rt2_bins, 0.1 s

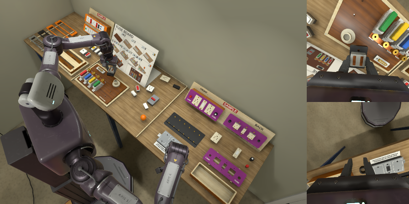R 416 -340 131, 0 0 -100, 0 100 0, 32. L 473 476 109, 0 0 -100, -69 72 0, 41. Base. Camera 167 -528 1270, 30 44 -85, 84 -55 0

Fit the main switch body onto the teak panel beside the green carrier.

0 128 128 128 128 128 128 181 114 112 129 128 128 110 182 128 128 128
